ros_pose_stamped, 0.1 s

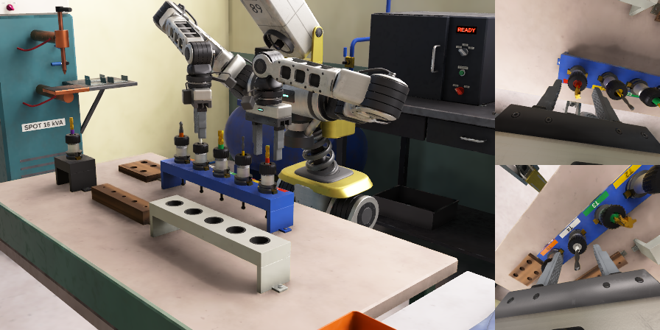R 319 -89 190, 0 0 -100, 44 90 0, 58. L 307 175 184, 0 0 -100, 4 -100 0, 58. Base. Camera 1236 1234 561, -61 -74 -28, -77 63 0
right_pose: {position: {x: 0.3192, y: -0.0886, z: 0.1902}, orientation: {x: 0.226, y: 0.974, z: 0.000, w: 0.003}}
right_gripper: {position: 0.0583}
left_pose: {position: {x: 0.3067, y: 0.1752, z: 0.1838}, orientation: {x: 1.000, y: 0.019, z: 0.001, w: 0.000}}
left_gripper: {position: 0.0582}
base: {forward: 0.0000, left: 0.0000, turn_left: 0.000}

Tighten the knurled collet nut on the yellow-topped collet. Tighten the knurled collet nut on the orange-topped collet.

right_pose: {position: {x: 0.3193, y: -0.0893, z: 0.2293}, orientation: {x: 0.227, y: 0.974, z: 0.000, w: 0.002}}
left_pose: {position: {x: 0.3062, y: 0.1723, z: 0.2159}, orientation: {x: 0.999, y: 0.034, z: 0.001, w: 0.000}}
base: {forward: 0.0000, left: -0.0001, turn_left: 0.000}
